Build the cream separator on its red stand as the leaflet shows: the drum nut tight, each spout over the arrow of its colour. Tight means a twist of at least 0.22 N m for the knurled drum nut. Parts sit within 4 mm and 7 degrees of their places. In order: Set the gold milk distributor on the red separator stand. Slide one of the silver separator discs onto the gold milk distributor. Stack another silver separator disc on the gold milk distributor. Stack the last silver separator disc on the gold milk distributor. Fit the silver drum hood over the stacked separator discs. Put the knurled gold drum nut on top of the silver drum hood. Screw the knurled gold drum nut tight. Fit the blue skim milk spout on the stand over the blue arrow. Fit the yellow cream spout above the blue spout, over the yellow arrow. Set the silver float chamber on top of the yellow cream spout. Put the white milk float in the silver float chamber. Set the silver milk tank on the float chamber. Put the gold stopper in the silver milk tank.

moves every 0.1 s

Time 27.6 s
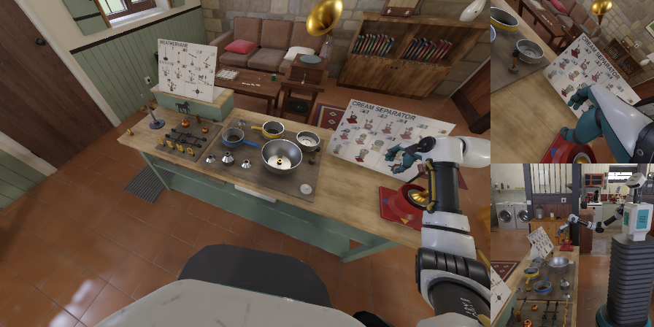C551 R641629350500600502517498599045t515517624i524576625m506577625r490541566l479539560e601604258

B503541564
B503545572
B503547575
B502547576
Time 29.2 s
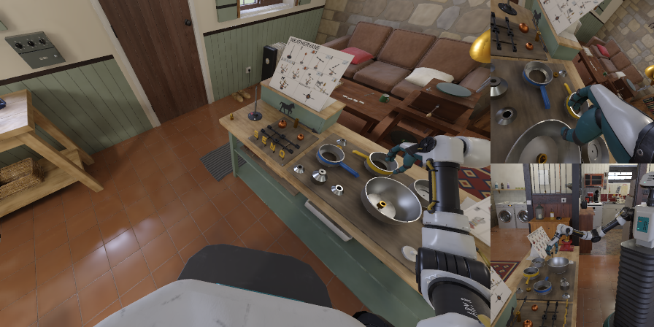C552 R642629349501600502517498599045t515517624i524576625m506577625r490541566l479539560e602604257

hold
hold
hold
R485505506
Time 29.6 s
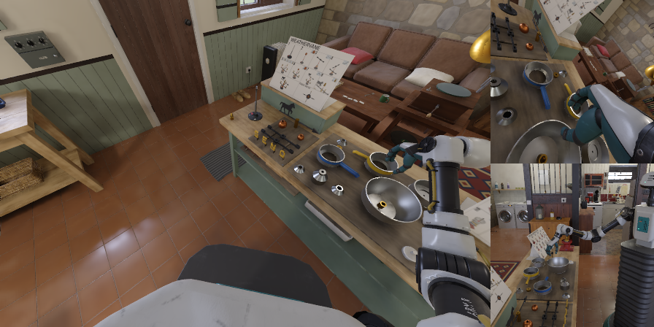C552 R643629349501600502517498599045t515517624i524576625m506577625r490541566l479539560e603603257

R470512513
R457519518
R454520520
R452522521
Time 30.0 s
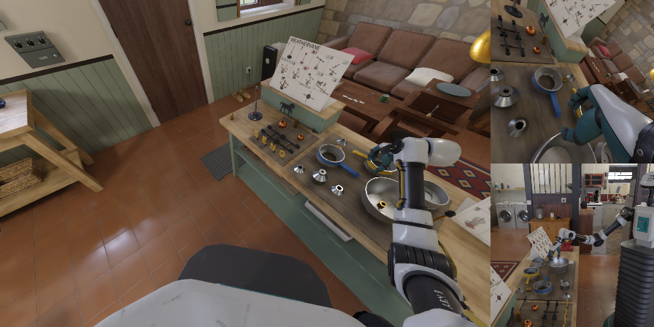C552 R628636356501600502517498599045t515517624i524576625m506577625r490541566l479539560e592611262

R452521520499500500500
R453521520
R452522520
R452521521
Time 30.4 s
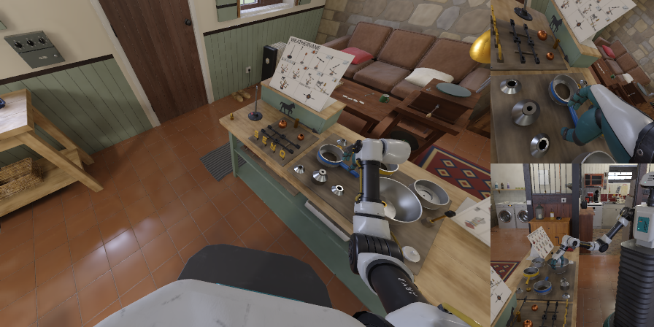C552 R609646364500600501517499599045t515517624i524576625m506577625r490541566l479539560e575617269

R452522521
R453521521500500500500
R452522520
R453521520
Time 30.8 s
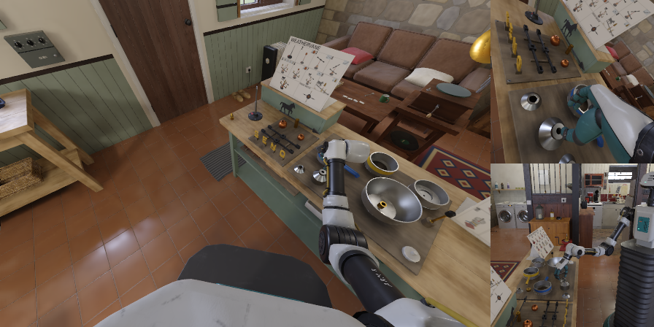C552 R590655373500600500517500599045t515517624i524576625m506577625r490541566l479539560e559618275

R453521520500500500500
R457519519
R463516516
R478509509
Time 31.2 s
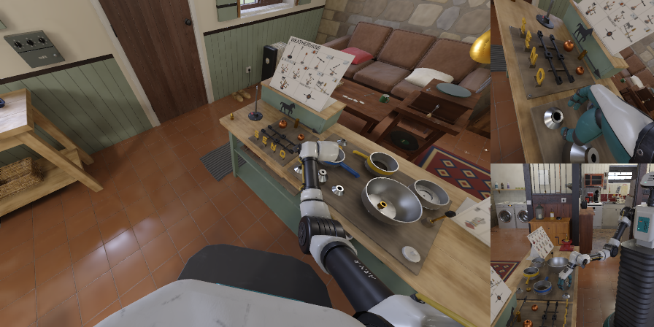C552 R573664381500600500517500599045t515517624i524576625m506577625r490541566l479539560e548616281

hold
R499498499
hold
hold
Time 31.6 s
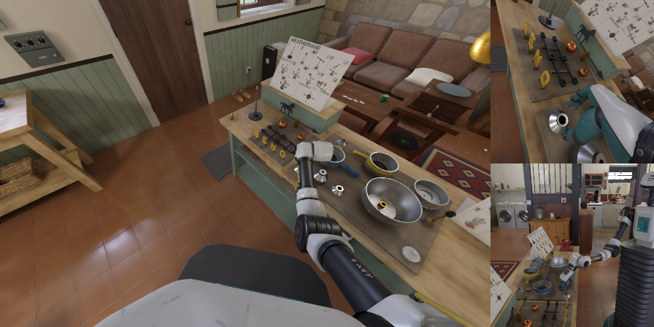C552 R571665382500600500517500599045t515517624i524576625m506577625r490541566l479539560e546616281

R501510500
R502521500500501500500
R502523499
R501517499
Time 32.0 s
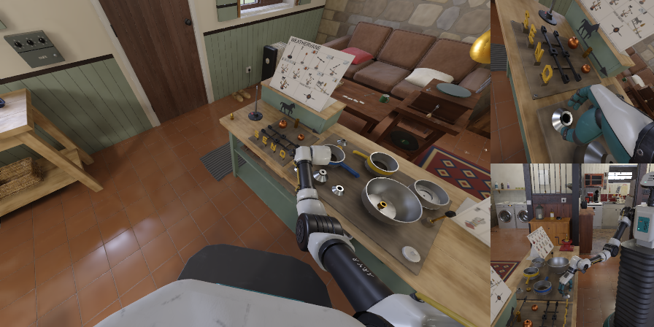C552 R572672382500600500517500598045t515517624i524576625m506577625r490541566l479539560e547615282

R500509499
hold
hold
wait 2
R499499499t500505500i500495500m500495500
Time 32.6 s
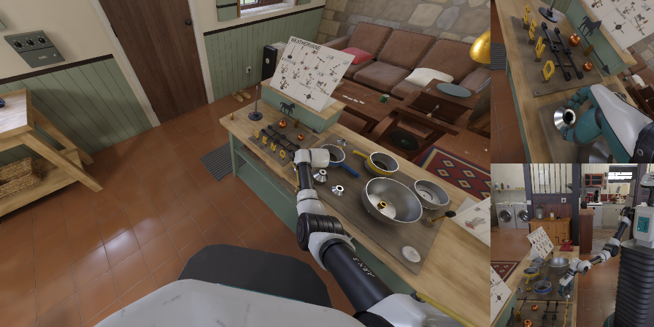C552 R572674382500600500517500598045t515517624i524576625m506577625r490541566l479539560e547615282

R498500499500499500500
Rt500505500i500495500m500495500
Rt500504500i500496500m500495500
Rt500504500i500496500m500495500
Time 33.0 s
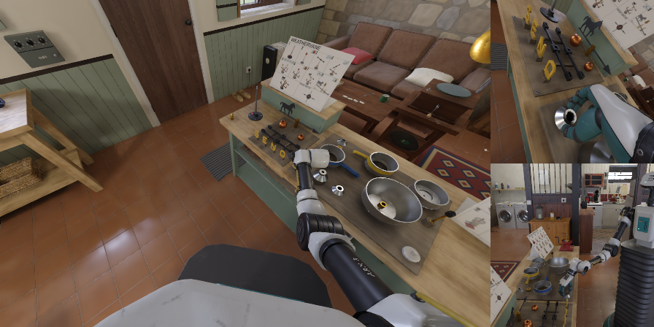C552 R572675382500600500517500599032t515523624i524570625m506570625r490541566l479539560e547615282

Rt500504500i500496500m500495500
Rt500499500i500496500m500500499
Ri500496500m500500499
Ri500495500
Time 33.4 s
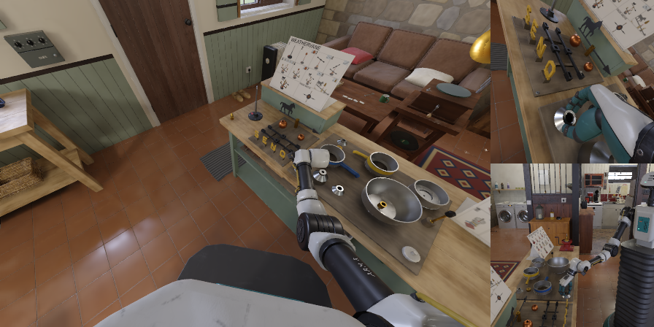C552 R572675382500600500517500599029t515522624i524564625m506569625r490541566l479539560e547615282

Rt500505500i499499500m500497500l500500499
Rt501509498i499500499r500500497l500500498
R500496499l500500497
R501481499t500508499i500497499m500496499r500500497
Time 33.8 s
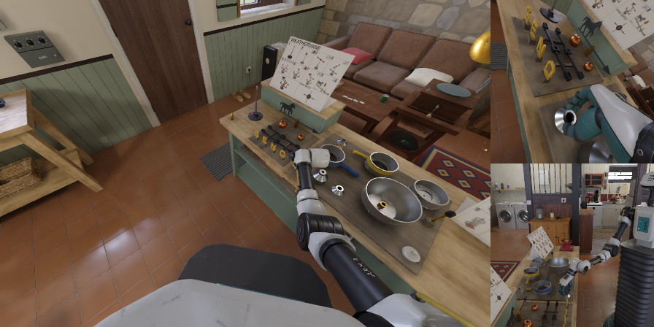C552 R572674382500600500517500599026t515526624i524566625m506568626r490541563l479539557e547615282

R504465498t500507499i499495499m500494498r500500497l501501497
R513453493t500507499i499494499r500500497
R524454487t500509498m499494498r500500497l501501498
R535461482499499499500t501511498m499494498r500500497l500500498
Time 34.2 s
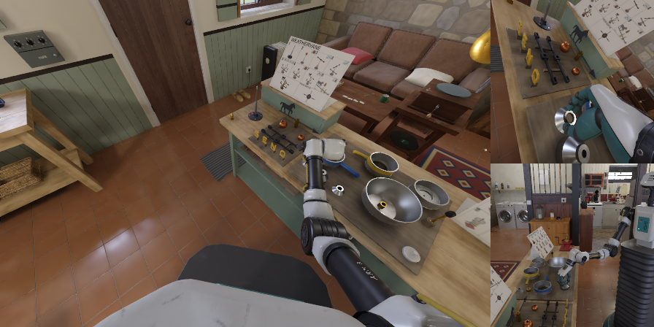C552 R579657379500600501517499599024t515526624i523564625m506566625r490541560l479540554e550617279

R542470479499497499500t501512497i499494498m500493497l500500498
R547476476499497499500t501513497r500501498l500501498
R548479475500497499500t501511498i500495499m500494498
R548482475500497499500t501509498i500496499r499501498l500501499
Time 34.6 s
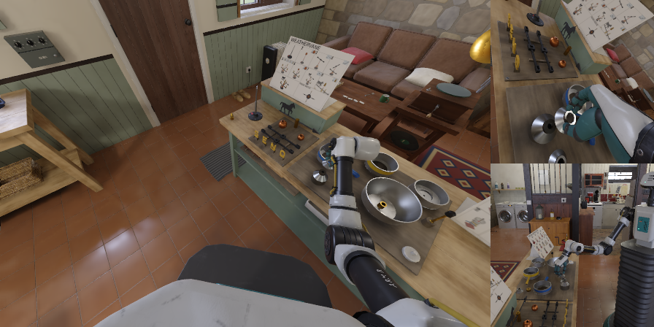C552 R598648369502600500512500599024t515526624i524563625m506566625r490541557l479541552e564618274

R548482475500497499500m500495499l500501499
R549481475499497499500r500501499
R548481475t500509498
R548481475500498499500
